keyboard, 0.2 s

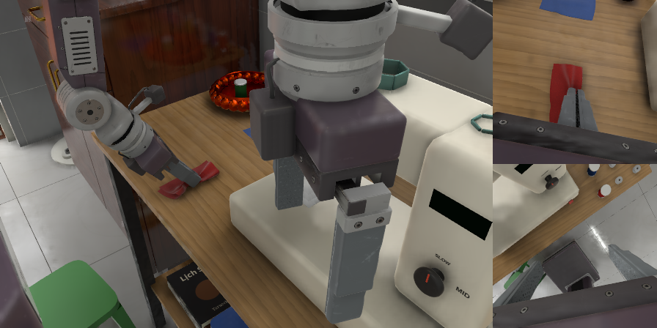R 43 263 243, 0 100 0, 24 0 -97, 110. L -125 518 652, 49 82 32, 52 2 -85, 2. Camera 536, -2 60 80, 100 4 0

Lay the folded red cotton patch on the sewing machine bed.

R> d1 L> a1 r20 w4 k4 l3 z2
